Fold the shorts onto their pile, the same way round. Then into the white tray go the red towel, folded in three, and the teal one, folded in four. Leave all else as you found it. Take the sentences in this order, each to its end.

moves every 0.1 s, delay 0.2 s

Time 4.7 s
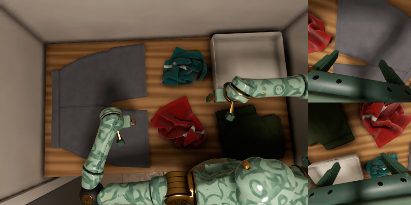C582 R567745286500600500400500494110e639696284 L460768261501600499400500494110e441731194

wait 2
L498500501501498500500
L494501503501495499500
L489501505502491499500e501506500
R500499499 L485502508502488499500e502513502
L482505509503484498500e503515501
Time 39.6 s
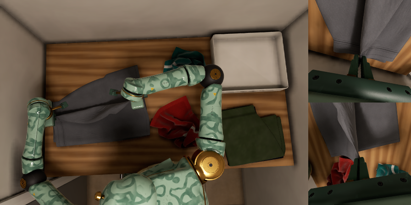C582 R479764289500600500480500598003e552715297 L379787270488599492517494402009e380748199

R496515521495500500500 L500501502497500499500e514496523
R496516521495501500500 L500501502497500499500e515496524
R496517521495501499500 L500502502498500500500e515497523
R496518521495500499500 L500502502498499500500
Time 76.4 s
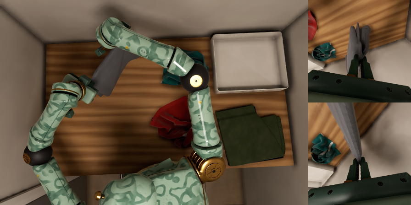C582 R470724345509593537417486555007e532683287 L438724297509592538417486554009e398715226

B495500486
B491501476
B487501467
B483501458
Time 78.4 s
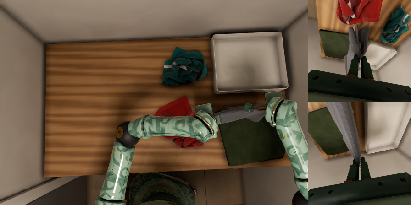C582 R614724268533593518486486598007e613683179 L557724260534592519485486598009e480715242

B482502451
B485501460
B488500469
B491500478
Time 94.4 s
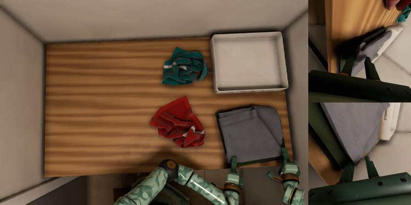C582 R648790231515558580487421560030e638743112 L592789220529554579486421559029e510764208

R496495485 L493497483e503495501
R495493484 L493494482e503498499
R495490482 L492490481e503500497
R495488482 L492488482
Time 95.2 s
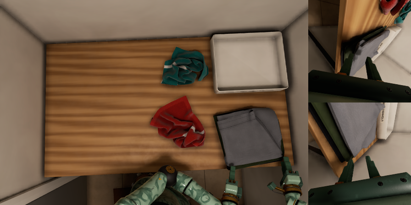C582 R646783221515558580486421560033e640739101 L588784209529555578487422561034e509770200

hold
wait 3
R497501498 L498501496
hold
hold
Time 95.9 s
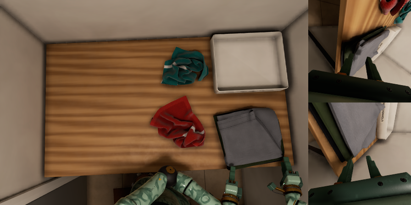C582 R646783221515558580486421560036e640739101 L588784209529555578487421561034e509770200

hold
R498494498 L498495497501500500504
R498486498 L498487497501500500512
R498476498e502490516 L498478497500500500500
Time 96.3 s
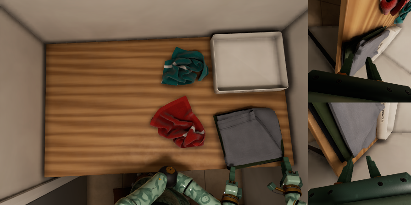C582 R646783221515558580486421560036e640739101 L588784209529555578487421560037e510770200

R497471499 L498472496499501500505
R498477499497501501500 L498474496498503500500
R497490497494501502500 L498481496496505500500
R495497498491502503500 L497487498494508500500
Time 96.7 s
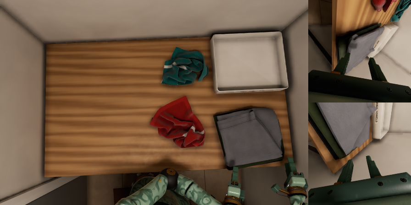C582 R646772221515559579487422561036e641733101 L588773209530556577487422562051e511770197

R493501499488503504497 L495490500492511500500
R491502500487503504500 L492491502491512500500e487482541
R489503500487503504500 L489491504491512500503e484481542
R487503501487503504500 L486491507491511500500e479482542
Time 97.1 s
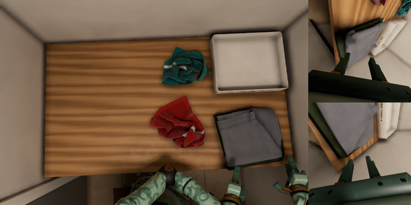C582 R644772221514570570493430571033e642730105 L587768210539563567495429570051e510769201

R485502502487503504500 L483492510490511500500e474481542
R482503503487503504500 L480493513490511500500e469482541
R480503504487504504500 L478493515490512500500e464484538
R478503505487504504500 L476493518490512500500
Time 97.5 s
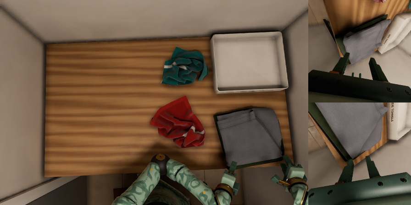C582 R639773222513582555500444583033e641726114 L582765214549571551508439579054e502765214

R477501506488503504500 L475494521491511500503
R475502506488503504500 L472495523491511500500
R473502506487503504500 L469495524491511500500
R470502508487503504500 L466495528490511500500e458502508
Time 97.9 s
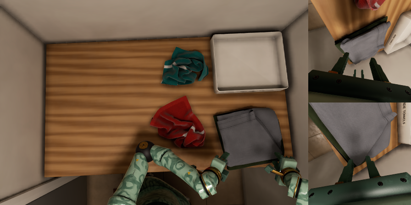C582 R629774226510593536508463593033e637721130 L571763225557577529524451584057e482760229

R468502509487503504500 L465496529490511500500e462503504
R467503508487503504500 L463498531491511500500e464501502
R466502509488503504500 L461498533491511500503e468499501
R467502509489503504500 L462498533491511499500
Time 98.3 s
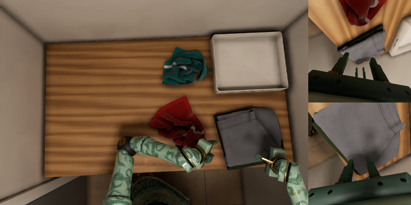C582 R617775230505598517514482597033e630718146 L556761238560580508538463585057e462759233

R468502508490502504500 L465498531492510499500
R476502505492502502500 L473499523495507500500
R483501502495501502500 L480499515497504500500
R490501500497500501500 L489500508498502500500
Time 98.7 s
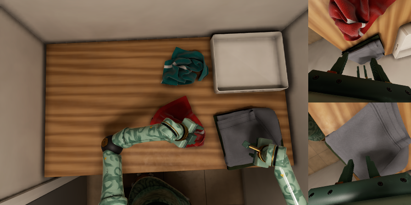C582 R606775234501600504518496598033e622716156 L543761250561579491548472583060e451757233

hold
R498501497500500500500
hold
hold
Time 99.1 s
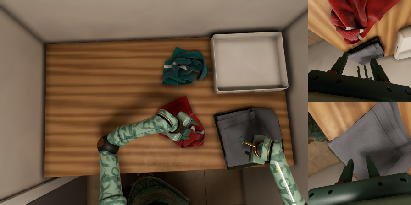C582 R603775235500600500519500598033e617716160 L540761253560579487551475582060e447756233

hold
L499499499
hold
L499499499
hold
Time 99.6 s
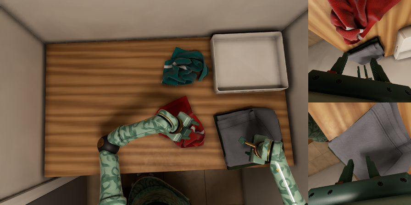C582 R603775235500600500519500598033e617716160 L540761253560579487551475582060e447755233

hold
B501499502
B502498509
B505497518
L499500500 B508495528
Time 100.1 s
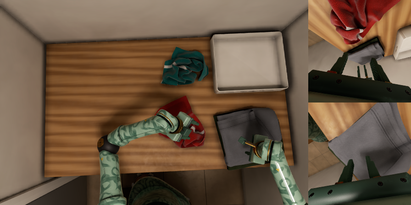C582 R602775236500600500518500598033e617716161 L539761253560579488550474583060e446755233

B511492538
B513491546
B515490553
B516489558
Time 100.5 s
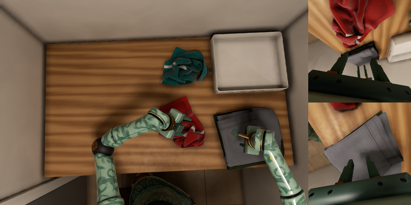C582 R595775246500600500510500600033e617716170 L531761258561579493543474587060e442755230

B517488562
B518487567
B518486568
B518487568
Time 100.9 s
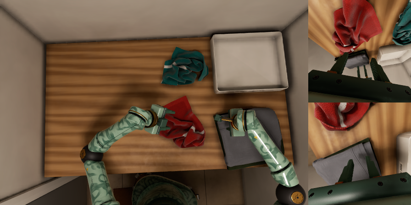C582 R579775264500600500492500600033e614716193 L514761265561579504528474593060e431755223

B517488566
B516489564
B514490560
R500501497 B512491555
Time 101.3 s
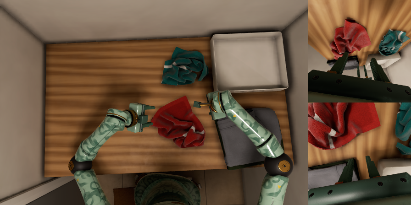C582 R556775283500600500471500596033e603716223 L492761270559579516508475596060e418755210

B510492548
B507494543
B506496531
B502498524
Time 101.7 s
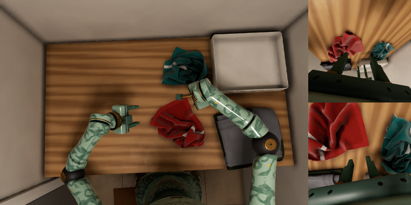C582 R540775291500600500460500591033e595716238 L478760270556579524495474597060e413755201

hold
hold
hold
hold
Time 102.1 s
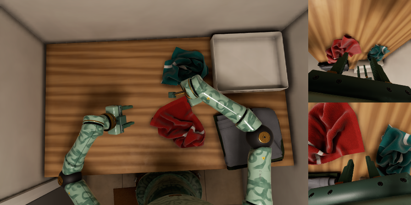C582 R536776293500600500457500590033e592716241 L474761270556579525492475596060e411755199

hold
hold
hold
hold
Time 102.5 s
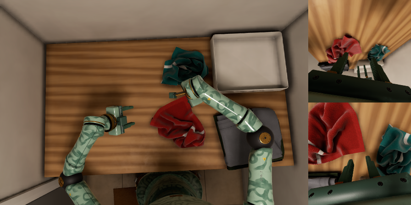C582 R536776294500600500457500590033e592716241 L475761271556579525492475596060e412756199

hold
hold
hold
R501511498 L500501498500500500500 B500503497
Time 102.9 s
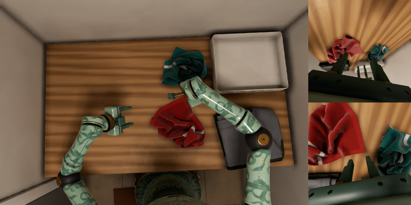C582 R535775292500600500457500590033e591716240 L473760269556579525493474596060e410755199

R498521498
R497534499500501499500
R503539498
R507537496501501501500
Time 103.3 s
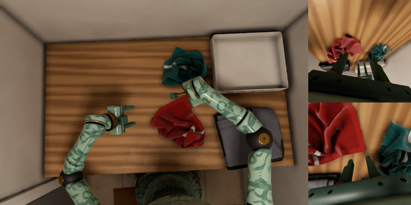C582 R536782293500600499458501591033e592718240 L475762271556579524493475597060e412756200

R502534496
R501530498
R500524497
R497516495
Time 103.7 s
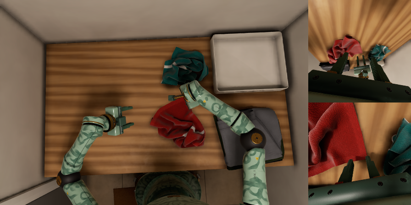C582 R537797293500600500459500591033e590727239 L475761270556579525494475596060e410755200

R496510493
R498507494
R499504495
hold
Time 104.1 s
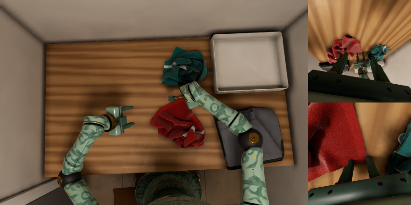C582 R538803293500600500459500591033e590731239 L475761270556579525494474596060e411755200

hold
R497504494
hold
hold
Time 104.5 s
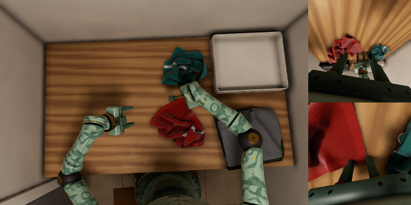C582 R537803293500600500460500591033e589731239 L475761270556579525494474596060e411755200

R498504494500499500493
hold
hold
hold
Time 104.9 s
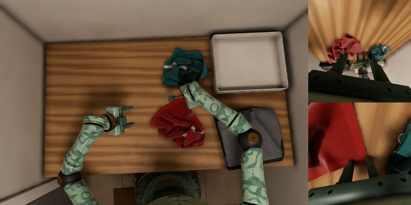C582 R537803293500600500460500591027e589731239 L475761270556579525494474596060e411755200

R497504495500499500493
hold
R497504494500498500492
hold
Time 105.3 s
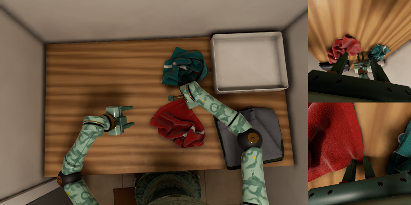C582 R537803293500600500460500592021e589731239 L475761270556579525494474596060e411755200

R498504494500499500493
R499503494500499500493
hold
hold
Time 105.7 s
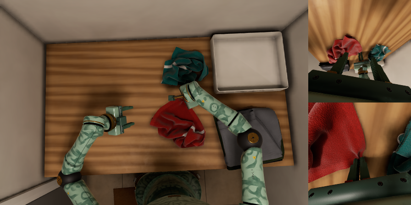C582 R537803293500600500460500592005e589731239 L475761270556579525494474596060e411755200

hold
hold
hold
hold
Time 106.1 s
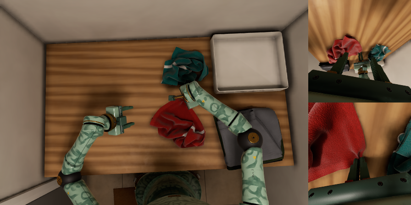C582 R537803293500600500460500592005e589731239 L475761270556579525494474596060e411755200

hold
hold
hold
hold
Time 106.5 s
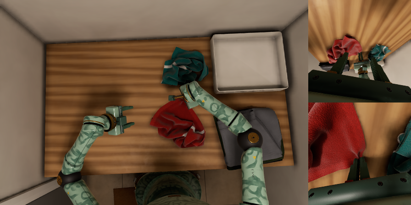C582 R537803293500600500460500592005e589731239 L475761270556579525494475596060e411755200

R497503493
hold
hold
hold
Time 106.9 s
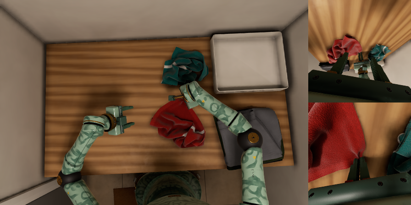C582 R537803293500600500460500592005e589731239 L475761270556579525494475596060e411755200

hold
hold
hold
hold
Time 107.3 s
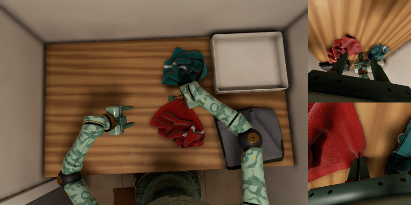C582 R537803294500600500460500592005e589731239 L475761270556579525494475596060e411755200

hold
hold
hold
hold
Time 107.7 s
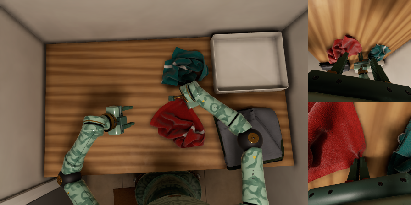C582 R537803293500600500460500592005e589731239 L475761270556579525494475596060e411755200

hold
hold
hold
hold
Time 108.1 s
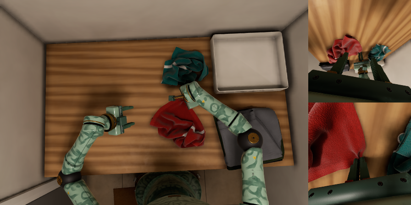C582 R537803293500600500460500591005e589731239 L475761270556579525494475596060e411755200

hold
hold
hold
hold
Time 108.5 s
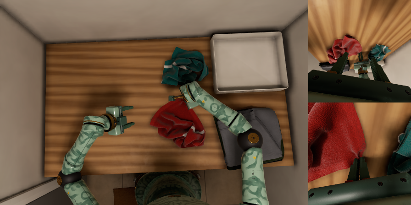C582 R537803293500600500460500591005e589731239 L475761270556579525494474596060e411755200

hold
hold
hold
hold
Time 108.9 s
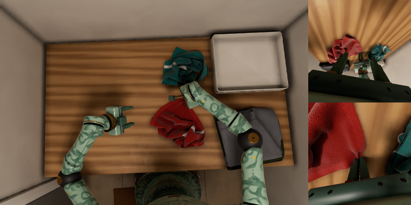C582 R537803294500600500460500591005e589731239 L475761270556579525494475596060e411755200

hold
hold
hold
hold
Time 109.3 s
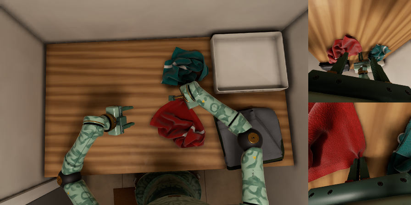C582 R537803293500600500460500591005e589731239 L475761270556579525494474596060e411755200

hold
hold
hold
hold
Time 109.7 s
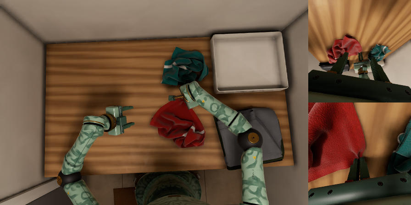C582 R537803293500600500460500591005e589731239 L475761270556579525494474596060e411755200

hold
hold
hold
hold
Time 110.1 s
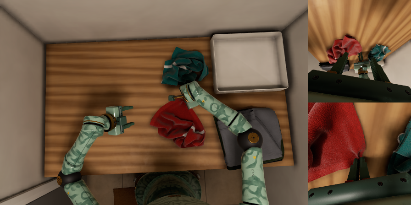C582 R537803293500600500460500591005e589731239 L475761270556579525494474596060e411755200

hold
hold
hold
hold
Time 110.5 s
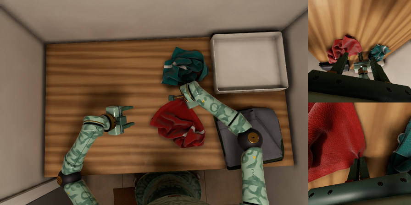C582 R537803293500600500460500592005e589731239 L475761270556579525494475596060e411755200

hold
hold
hold
hold
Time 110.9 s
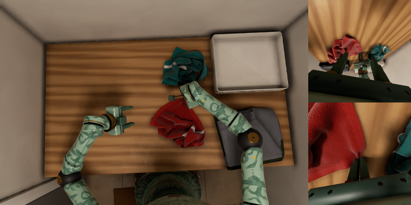C582 R537803293500600500460500592005e589731239 L475761270556579525494474596060e411755200

hold
hold
R497498493
R496492493
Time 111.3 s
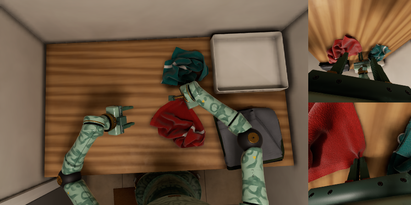C582 R537803293500600500460500592005e589731239 L475761270556579525494475596060e411755200

R496482492
R495473492
R495467492502500500500
R495464493504501501500
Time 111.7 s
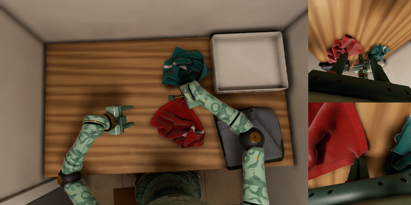C582 R537797293500600500459500591004e590727240 L475761270556579525494475596060e411755200

R495463492505501502500
R495463493506502502500e496491501
R496464494506503502500
R497464495506503502500
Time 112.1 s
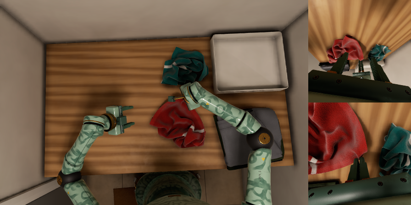C582 R535781291497600508461492592004e595720239 L475761270556579525494475597060e411755200

R497463494506503502500
R497464494506503503500
R496464494506503503500
R496464495506503502500
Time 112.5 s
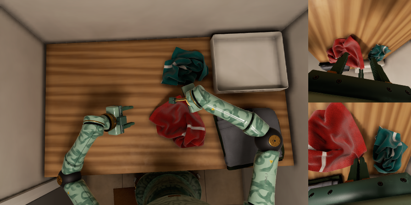C582 R534765290494598517466482592004e600712238 L475761270556579525494475597060e411755200

R497464495507503502500
R497463495507503502500
R497464496507504502500
R496462496508504501500
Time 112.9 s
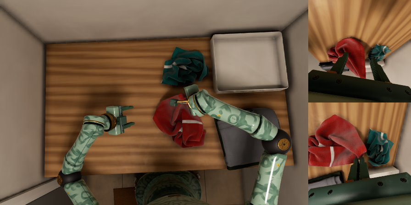C582 R533750289492596527471471591004e602704237 L475761270556579525494475597060e411755200

R497463497508504501500
R497462496508504501500e490491500
R498463497508505502500
R497463496508505502500
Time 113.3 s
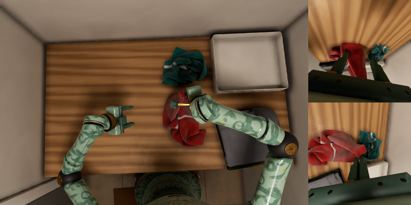C582 R532734289492592539477460589004e602696235 L475761270556579525494475597060e411755200

R497463497508505502500
R496462496508504501500
R497463497508504501500
R497462496509504501500
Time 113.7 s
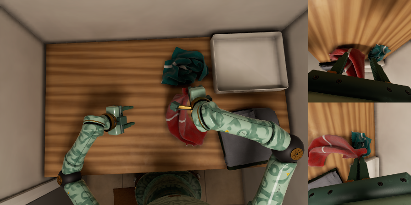C582 R532720288492587549484451586004e602690233 L475761270556579525494475597060e411755200

R498462497509505502500
R498463497508505502500
R498464498507504502500
R497469497506503501500
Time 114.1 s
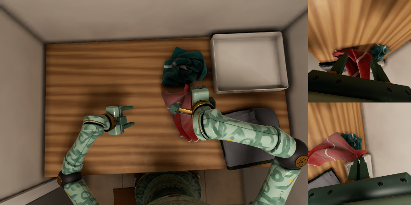C582 R531704288494580559491440580004e600681229 L475761270556579525494475596060e411755200

R498477497505502501500
R498485497504502500500
R498492497
R499498498
